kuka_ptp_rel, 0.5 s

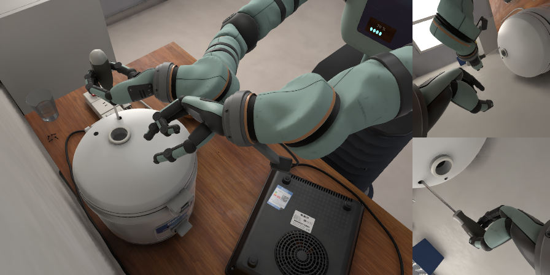R joints 76 19 -30 61 -1 -109 10, 695 -257 396, 7 -100 -2, 99 7 -9, 23, tips 14 21 104, 19 57 105, 6 56 105. L joints 127 24 -138 47 38 37 18, 724 -46 427, 85 -25 -47, 28 96 0, 15, tips 13 -20 104, 13 -59 105, 5 -37 62. Torso joints 242. Camera 834 185 778, -39 -45 -80, -76 65 1

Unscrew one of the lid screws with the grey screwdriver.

R: PTP_REL {A1 0.02, A2 2.00, A3 1.29, A4 3.47, A5 2.84, A6 -1.49, A7 0.65}
R: GRIP(8.5)
L: PTP_REL {A1 0.05, A2 0.04, A3 -0.01, A4 0.04, A5 -0.01, A6 0.01, A7 0.01}
L: GRIP(15.1)
